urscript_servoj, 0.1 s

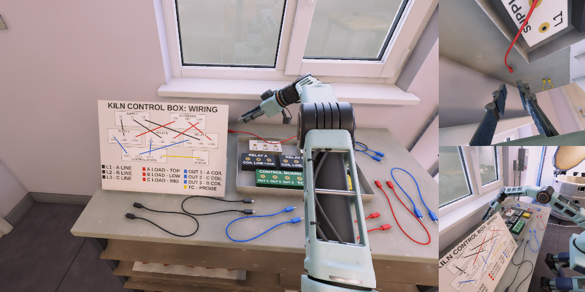R joints 4 62 -10 45 59 67 83, 795 99 100, 33 66 -68, -92 39 -7, 28. Torso joints 242. Base. Camera 5 143 589, 77 6 -63, 8 -100 0
servoj([0.0623, 1.0786, -0.1691, 0.7888, 1.0303, 1.1749, 1.4477])
rq_move(203)
set_torso([0.242])
set_base([0.000, 0.000, 0.0000])

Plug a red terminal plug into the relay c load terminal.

servoj([0.0545, 1.1196, -0.1619, 0.7947, 1.0498, 1.1322, 1.5080])
set_base([0.000, 0.000, -0.0001])
